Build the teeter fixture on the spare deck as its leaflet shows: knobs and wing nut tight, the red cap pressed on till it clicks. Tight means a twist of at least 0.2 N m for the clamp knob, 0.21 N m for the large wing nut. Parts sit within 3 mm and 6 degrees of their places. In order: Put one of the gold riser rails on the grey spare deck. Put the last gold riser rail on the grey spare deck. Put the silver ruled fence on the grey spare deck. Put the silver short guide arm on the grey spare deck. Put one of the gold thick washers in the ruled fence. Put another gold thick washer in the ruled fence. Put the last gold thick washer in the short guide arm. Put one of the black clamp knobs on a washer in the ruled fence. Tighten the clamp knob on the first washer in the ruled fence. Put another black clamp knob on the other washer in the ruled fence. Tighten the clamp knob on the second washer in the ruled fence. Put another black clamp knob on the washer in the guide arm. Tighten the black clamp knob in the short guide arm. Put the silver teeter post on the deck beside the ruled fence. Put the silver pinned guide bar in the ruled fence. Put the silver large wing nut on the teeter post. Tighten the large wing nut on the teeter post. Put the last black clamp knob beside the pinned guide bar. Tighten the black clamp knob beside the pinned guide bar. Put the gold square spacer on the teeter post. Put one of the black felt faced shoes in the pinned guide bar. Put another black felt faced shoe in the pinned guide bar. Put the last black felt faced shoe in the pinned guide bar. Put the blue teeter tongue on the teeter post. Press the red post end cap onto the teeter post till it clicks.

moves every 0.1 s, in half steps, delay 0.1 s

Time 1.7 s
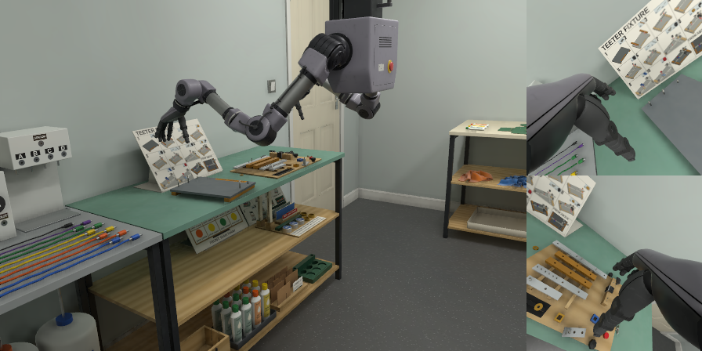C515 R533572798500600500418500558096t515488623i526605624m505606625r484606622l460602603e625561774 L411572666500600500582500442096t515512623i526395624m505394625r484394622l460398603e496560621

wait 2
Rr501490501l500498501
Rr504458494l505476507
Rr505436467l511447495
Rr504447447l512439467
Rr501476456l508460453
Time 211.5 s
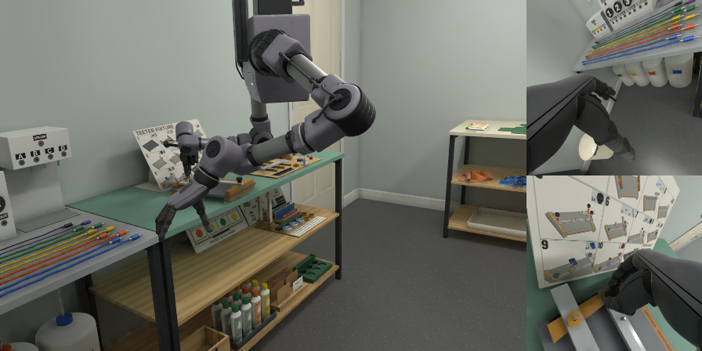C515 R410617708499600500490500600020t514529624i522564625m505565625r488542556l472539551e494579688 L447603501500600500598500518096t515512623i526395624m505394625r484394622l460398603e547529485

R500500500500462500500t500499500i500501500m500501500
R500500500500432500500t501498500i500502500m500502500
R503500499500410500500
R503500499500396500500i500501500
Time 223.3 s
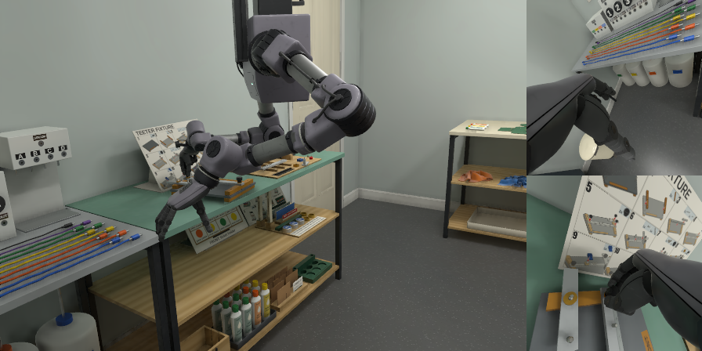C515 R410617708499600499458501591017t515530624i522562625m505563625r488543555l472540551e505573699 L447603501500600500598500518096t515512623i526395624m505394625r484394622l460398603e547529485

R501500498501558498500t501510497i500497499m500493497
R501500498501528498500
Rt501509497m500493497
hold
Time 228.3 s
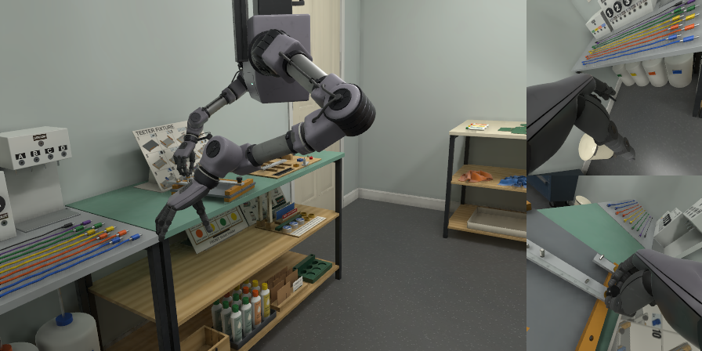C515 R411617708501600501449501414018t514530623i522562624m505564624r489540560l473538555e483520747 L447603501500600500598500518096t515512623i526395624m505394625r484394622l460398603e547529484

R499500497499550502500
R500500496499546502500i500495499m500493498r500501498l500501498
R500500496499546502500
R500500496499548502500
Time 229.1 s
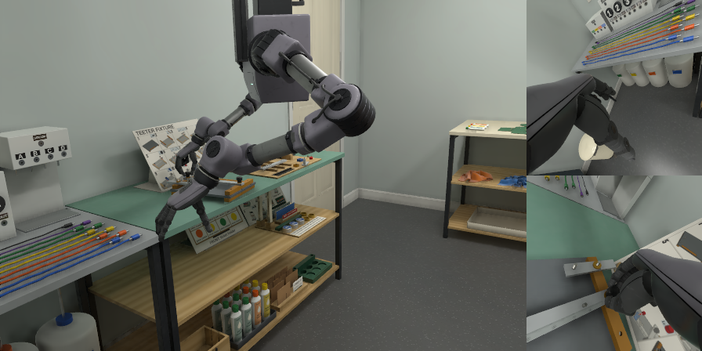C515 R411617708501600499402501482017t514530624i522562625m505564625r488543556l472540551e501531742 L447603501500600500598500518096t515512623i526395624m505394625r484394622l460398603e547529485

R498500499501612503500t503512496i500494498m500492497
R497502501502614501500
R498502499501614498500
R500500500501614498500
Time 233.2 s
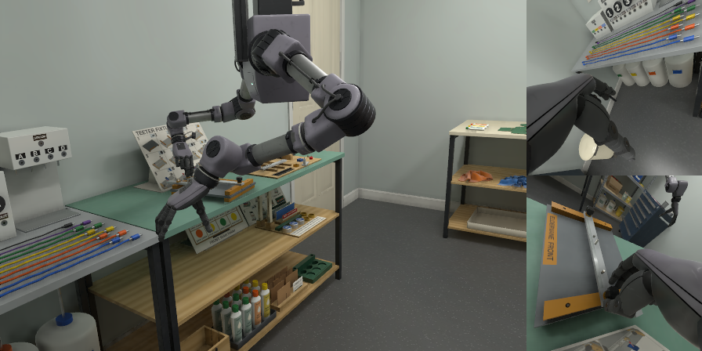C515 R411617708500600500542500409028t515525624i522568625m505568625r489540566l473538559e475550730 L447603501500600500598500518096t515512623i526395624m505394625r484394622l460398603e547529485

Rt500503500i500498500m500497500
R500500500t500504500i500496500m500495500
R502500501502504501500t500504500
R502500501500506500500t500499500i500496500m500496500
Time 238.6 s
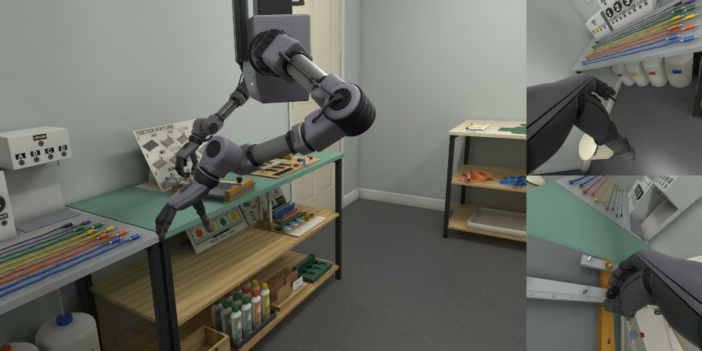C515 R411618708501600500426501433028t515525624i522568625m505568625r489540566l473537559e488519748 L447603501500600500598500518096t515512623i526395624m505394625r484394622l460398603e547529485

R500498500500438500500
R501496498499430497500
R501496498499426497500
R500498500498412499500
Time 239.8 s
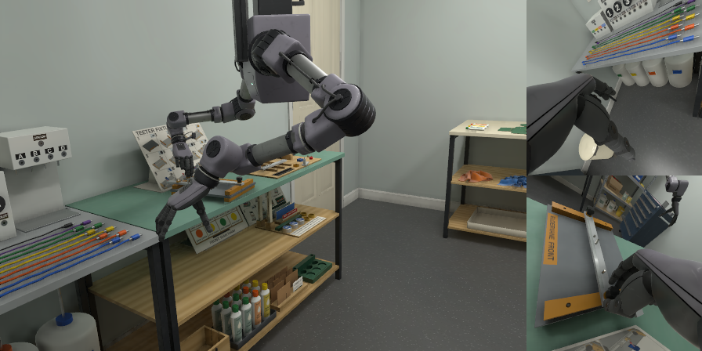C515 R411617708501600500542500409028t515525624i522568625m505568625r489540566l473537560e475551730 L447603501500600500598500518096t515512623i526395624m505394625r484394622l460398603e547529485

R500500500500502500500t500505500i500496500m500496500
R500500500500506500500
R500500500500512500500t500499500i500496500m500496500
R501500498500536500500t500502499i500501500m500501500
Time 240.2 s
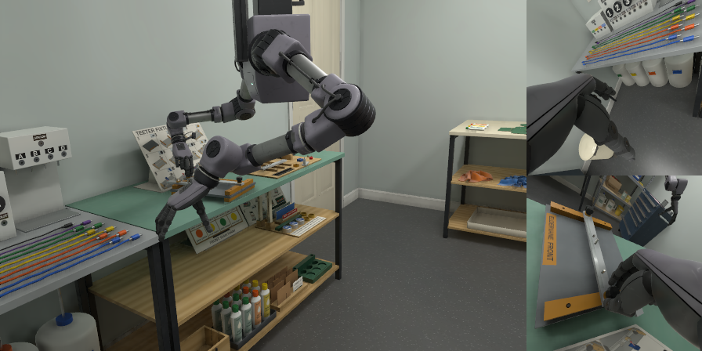C515 R411617708501600500540500408023t515527625i522565625m505565625r489540566l473537560e475550730 L447603501500600500598500518096t515512623i526395624m505394625r484394622l460398603e547529485

R501500498500564500500t501506499i500499500m500499500r500500499l500500499
R502500501500584500500t501513497i500497499m500497499r500500497l500500498
R501500498499596502500t502516496i500494498m500495498l500500497
R502500496499586502500t502513497m500495498r500500497
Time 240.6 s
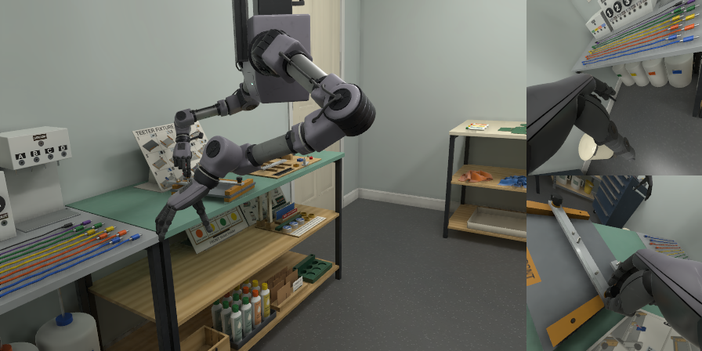C515 R411618708501600501499501400020t515529624i522564625m505564625r489540565l473537559e482538739 L447603501500600500598500518096t515512623i526395624m505394625r484394622l460398603e547529484

R501500498499568502500t502513497i500496499m500493498r500500497l500500498
R499500497499558502500t502512497m500492497l500500498
R499500497499556502500r500500497l500500498
R499500497499552502500i500495499r500501497l500500498
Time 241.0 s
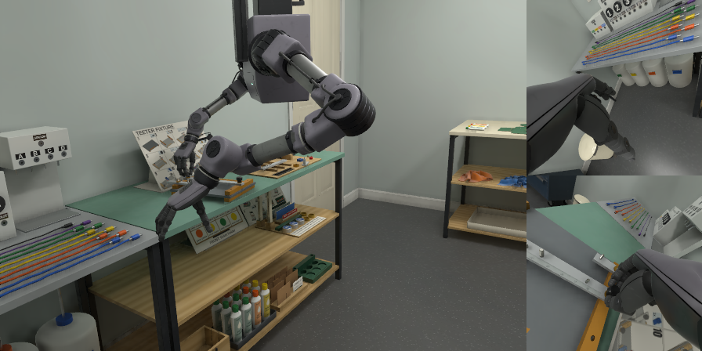C515 R411618708501600501447501415017t515531624i522563624m505564625r489540561l473537556e483519747 L447603501500600500598500518096t515512623i526395624m505394625r484394622l460398603e547529484

R500500496499550502500
R500500496499550502500r500501498l500501498
R499500497499550502500
R499500497499558502500i500496499r500501498l500501498
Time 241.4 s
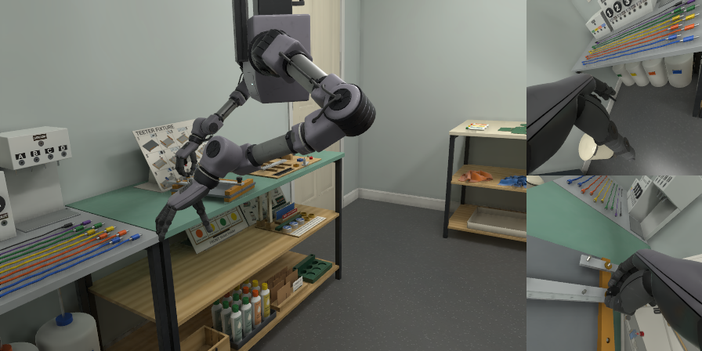C515 R411617708501600500420501441017t515531624i522562625m505564625r488541558l473538554e491521747 L447603501500600500598500518096t515512623i526395624m505394625r484394622l460398603e547529485

R499500497500578500500
R499500497500598500500
R496500498501608503500r500501499l500501499
R498502499502612501500
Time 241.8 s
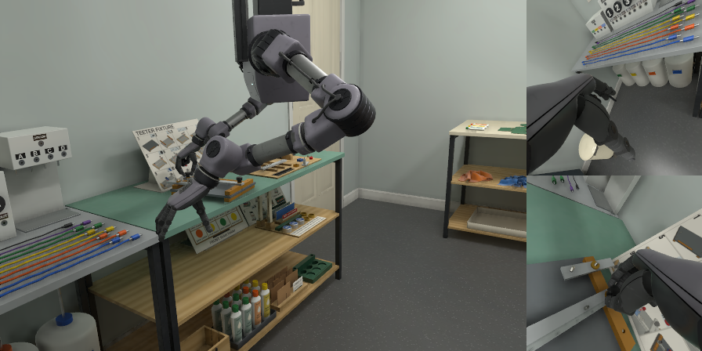C515 R411617707501600499400501492017t514531624i522562625m505565625r488542556l473539552e506539737 L447603501500600500598500518096t515512623i526395624m505394625r484394622l460398603e547529485

R497500501500612500500
R497500501500614500500
R500502500501614498500
R500500500502608496500
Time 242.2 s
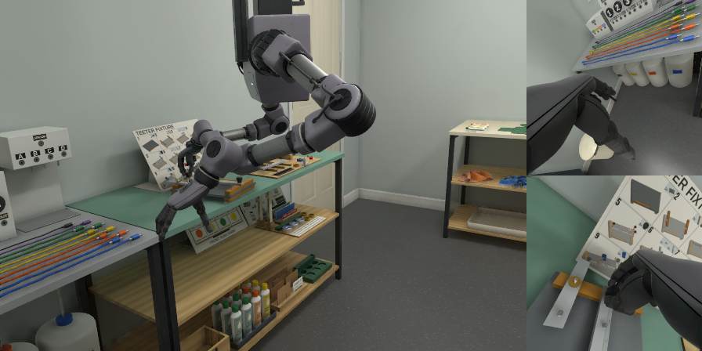C515 R410617708499600498427500569017t515531624i522562625m505564625r488543556l472539551e510568708 L447603501500600500598500518096t515512623i526395624m505394625r484394622l460398603e547529485

R500500500502592496500
R501500498502570496500
R501500498501538498500
Rt500509497i500496499m500494498l500501500
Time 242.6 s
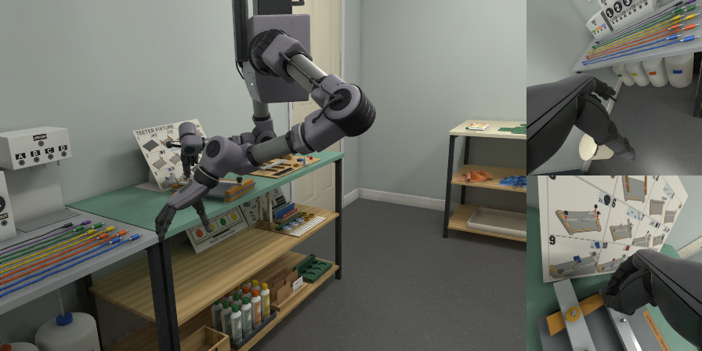C515 R410617708498600500486500599017t515531624i522563625m505564625r488543556l472539551e496578689 L447603501500600500598500518096t515512623i526395624m505394625r484394622l460398603e547529485

Rt500510497m500493498
R503500499499500497500t500509498
Rt500510497m500492497
Rt500511496i500495498
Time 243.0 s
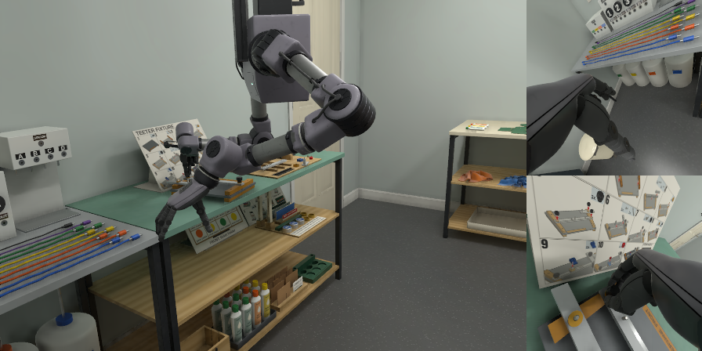C515 R410617708499600500492500600017t515531624i522563625m505565625r488543556l472540551e494579688 L447603501500600500598500518096t515512623i526395624m505394625r484394622l460398603e547529485

Rt500508498i500496499m500494498
Rt500502500i500499500m500498500
R501500498500498500500t500499500i500501500m500501500
R501500498500496500500
R503502499499488497500t500499500i500501500m500501500
R503502499499460497500t500499500i500501500m500501500
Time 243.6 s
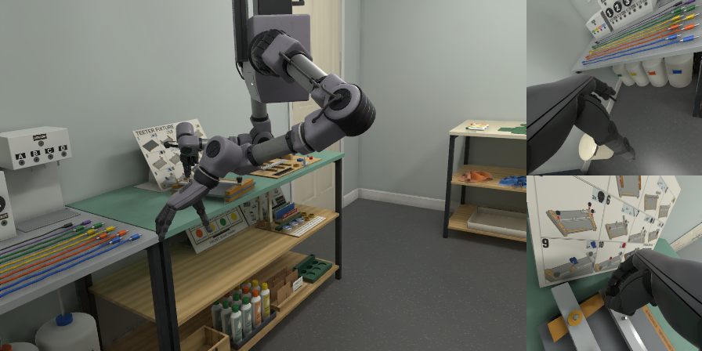C515 R410617708499600500489500599020t515530624i522565625m505566626r488543556l472540551e495579688 L447603501500600500598500518096t515512623i526395624m505394625r484394622l460398603e547529485

R501500498500432500500t500496500i500503500m500503500
R503500499499408502500t500497500i500503500
R502500501499394502500
R503500499500390500500t500499500r500499503l500499502
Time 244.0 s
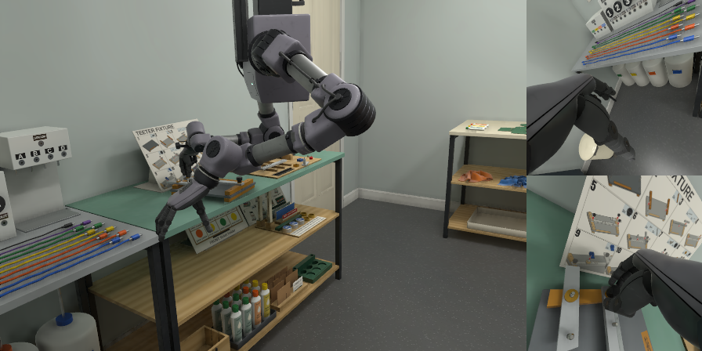C515 R410618707500600500439500579026t515527624i522567625m505569626r488543556l472540551e505574698 L447603501500600500598500518096t515512623i526395624m505394625r484394622l460398603e547529484

R501498498498388499500t500499500r500498506l500499504
R502498496497388501500m500499499r500498508l500499504
R503498499497390501500l500499505
R503500499496396500500r500499504l500499504
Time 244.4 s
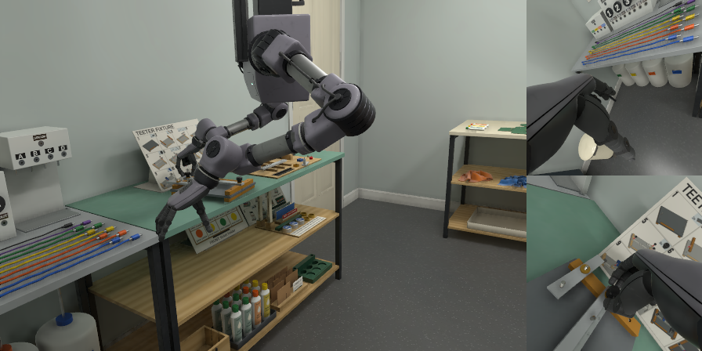C515 R411618707501600501400501509027t515526624i522568625m505569625r489540562l473539555e511551727 L447603501500600500598500518096t515512623i526395624m505394625r484394622l460398603e547529484

R500498500496406500500r500500503l500499504
R500498500497420501500l500499502
R499500502498438499500
R501502503498446499500
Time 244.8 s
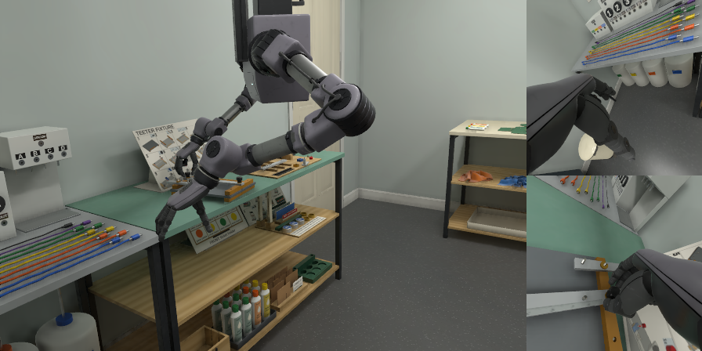C515 R411618707500600500415500447027t515526624i522568625m505568625r489540566l473538559e496526745 L447603501500600500598500518096t515512623i526395624m505394625r484394622l460398603e547529484

R498500504500448500500
R498498504501448498500
R500498500501440498500
R501496498498434499500
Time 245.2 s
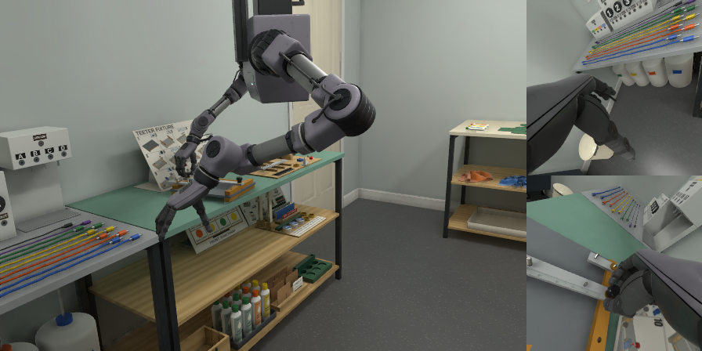C515 R411618708501600501443501418027t515526624i522568625m505568625r489540566l473538559e484518748 L447603501500600500598500518096t515512623i526395624m505394625r484394622l460398603e547529485

R501498498498426499500
R500498500498414499500
R500498500499404497500
R498498499501406498500
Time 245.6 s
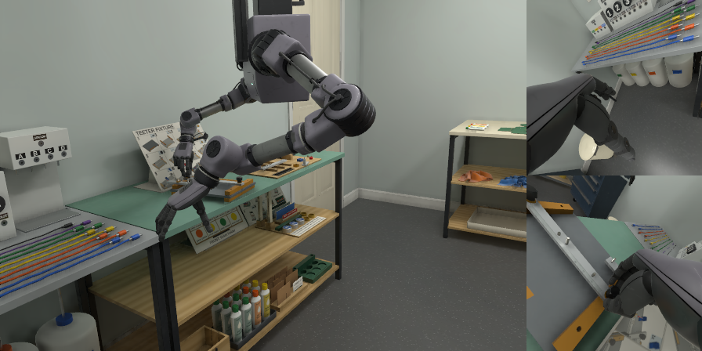C515 R412618708500600500497500400027t515526624i522568625m505568625r489540566l473538559e483533742 L447603501500600500598500518096t515512623i526395624m505394625r484394622l460398603e547529485

R498500499501424498500
R500500500501456498500
R500500500501484498500
R500500500501496498500
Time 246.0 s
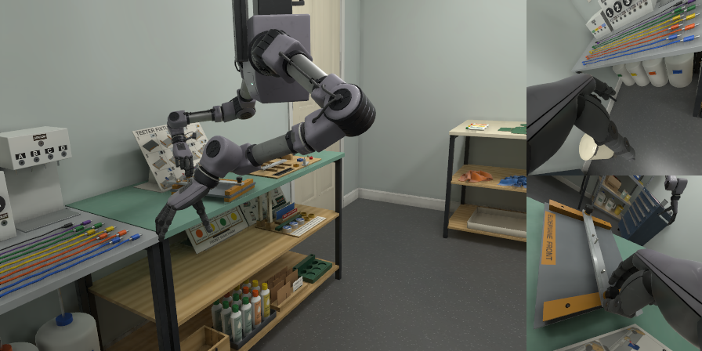C515 R411617708499600500541500409028t515525624i522568625m505568625r489540566l473538559e476550731 L447603501500600500598500518096t515512623i526395624m505394625r484394622l460398603e547529485

hold
hold
Rt500499500i500499500
R500500500500502500500i500496500m500496500
R500500500500506500500
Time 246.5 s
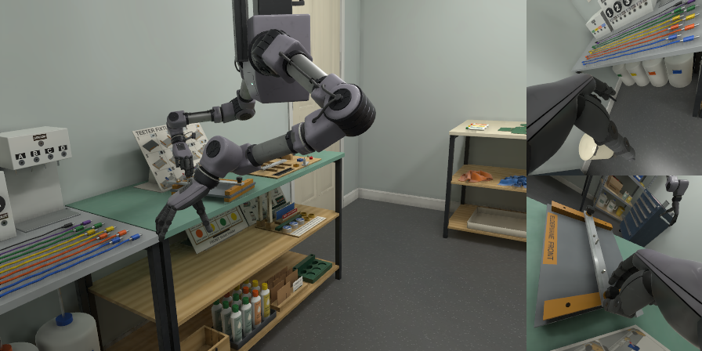C515 R411618708500600500542500409028t515525624i522567625m505568625r489540566l473538559e475551730 L447603501500600500598500518096t515512623i526395624m505394625r484394622l460398603e547529485

R500500500500512500500i500496500
R500500500500536500500t500501500i500501500m500501500
R502500501500564500500t500506499i500499500m500499500r500500499
R502500501500584500500t501511498i500496499m500497499r500500497l500500498
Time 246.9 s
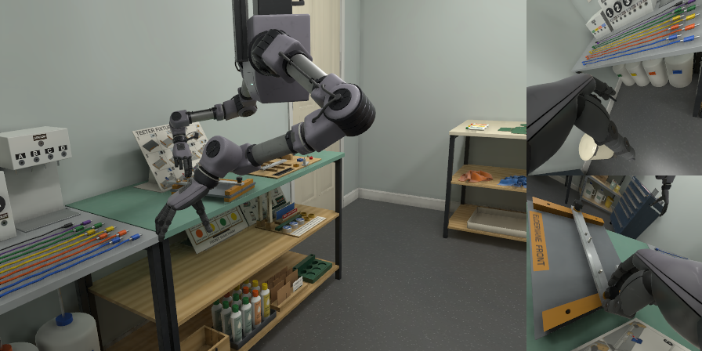C515 R411618708500600500523500403025t515525624i522564625m505565625r489540566l473538559e477547733 L447603501500600500598500518096t515512623i526395624m505394625r484394622l460398603e547529485

R501500498500596500500t501514497i499493498m500494498
R501500498499586502500t500498501i500499501m500501501r500500501l500500501
R501500498499570502500t500501500i500500501m500499500l500500501
R499500497499560502500t501506499i500497500m500496499r500500499l500500499
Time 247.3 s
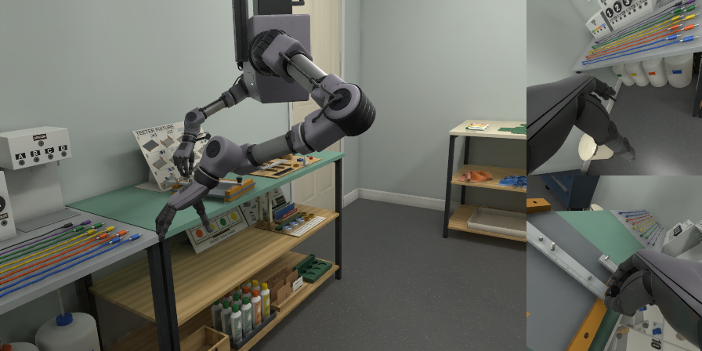C515 R411618708501600501461501408020t515529624i522562625m505565625r489540564l473538558e484526745 L447603501500600500598500518096t515512623i526395624m505394625r484394622l460398603e547529484

R500502500499556502500t502513496i500494497m500492497r500500497
R500500500499554502500m500493497l500500497
R499500497499550502500t501513497i499493498m500491497r500500497
R500500496499550502500r500500497l500500498
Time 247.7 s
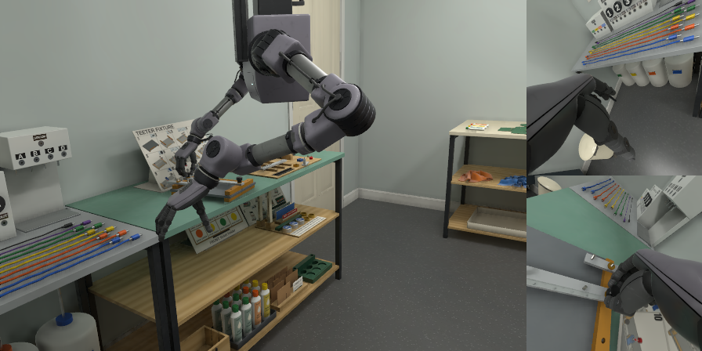C515 R411618708501600500427501431018t515531623i522562625m505565625r489540562l473538556e485517748 L447603501500600500598500518096t515512623i526395624m505394625r484394622l460398603e547529484

R499498497499550502500l500500498
R501500498499562502500t502513496r500501497l500500498
R499502497500584500500
R498502499502602501500t502511497i500495498m500492497r500501497l500501498
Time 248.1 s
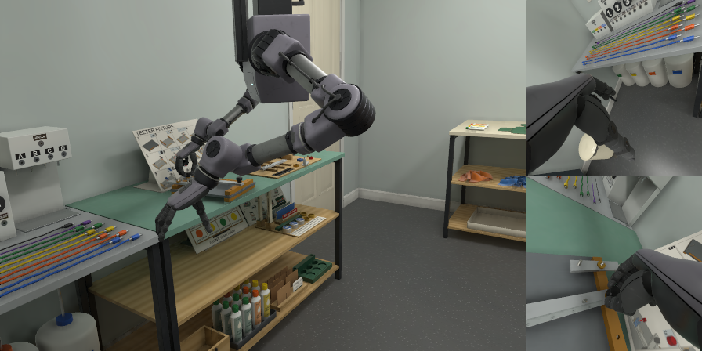C515 R411618707501600499405501468017t514531624i522561625m505565626r488541559l473538554e498528744 L447603501500600500598500518096t515512623i526395624m505394625r484394622l460398603e547529485

R498500499502608501500t502510497r500501498
R498500499502612501500l500501498
R499500502502614501500t502511497m500491497r500501499l500501499
R500500500502612501500t501512496i499494498l500501499
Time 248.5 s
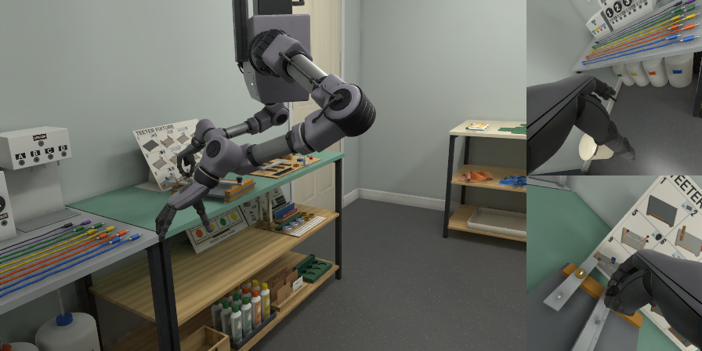C515 R410618707500600499411500546017t515530624i522562625m505565626r488542556l473539552e512556722 L447603501500600500598500518096t515512623i526395624m505394625r484394622l460398603e547529485

R500502500501614498500l500501499
R500500500501606498500l500501499
R501500498502588496500t501512497i499493498m500491496
R503500499502564496500
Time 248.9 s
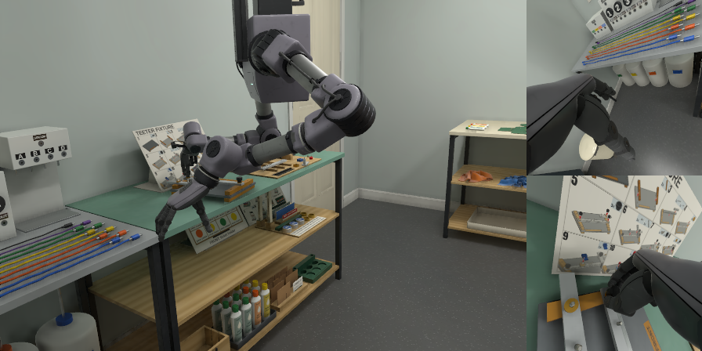C515 R410618708498600499471500596017t515531624i522562625m505564626r488543556l472540551e502576694 L447603501500600500598500518096t515512623i526395624m505394625r484394622l460398603e547529485

R503500499501532498500
hold
hold
hold
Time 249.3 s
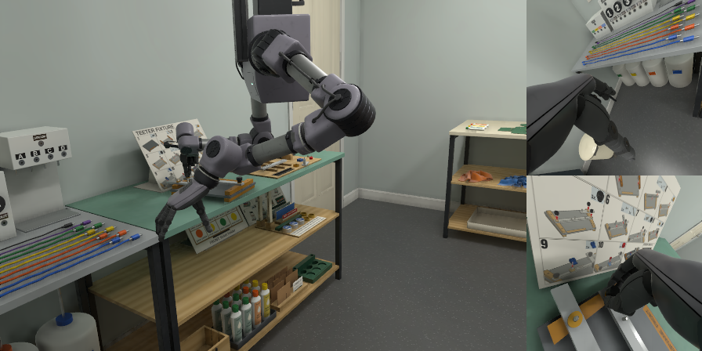C515 R410618708498600500491500600017t516530624i522562625m505564625r488543556l472540551e495579688 L447603501500600500598500518096t515512623i526395624m505394625r484394622l460398603e547529485

Rt500507498i500496499m500495498
R502500496499498497500t500501500i500499500m500499500
R502500496499496497500t500499500i500501500m500501500
R503500497501490498500
R503502497500466500500t500499500i500501500m500500499
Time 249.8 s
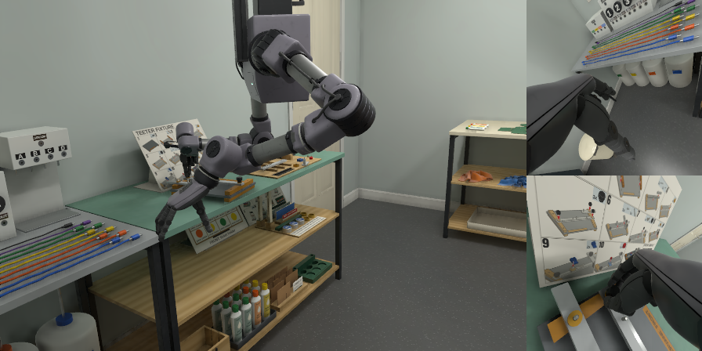C515 R410618708499600500489500599020t516529624i522563626m505566626r488543556l472540551e495579688 L447603501500600500598500518096t515512623i526395624m505394625r484394622l460398603e547529485

R503502499498438499500t500499500m500501500
R503500499498410499500t500497500i500502500m500503500
R501500498500396500500i500502499m500503500
R503500499500390500500i500502499m500502500
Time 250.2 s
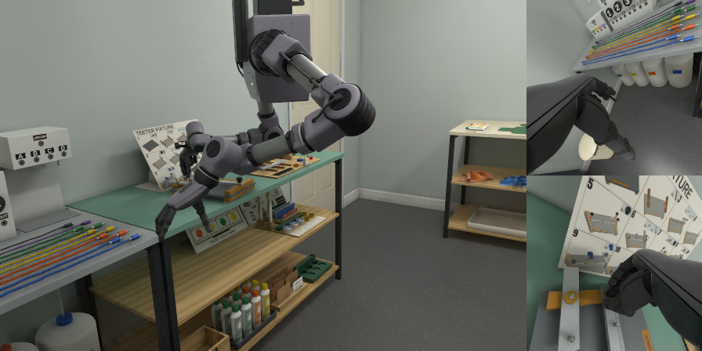C515 R410618708500600500442500581024t516528624i522566626m505568626r488543556l472540551e504574697 L447603501500600500598500518096t515512623i526395624m505394625r484394622l460398603e547529484

R503498499499388502500
R503498499497390501500i500502500r500498504l500499503
R503500497498390499500r500499505l501498505
R501500498498394499500t499499501r500499505l501498506
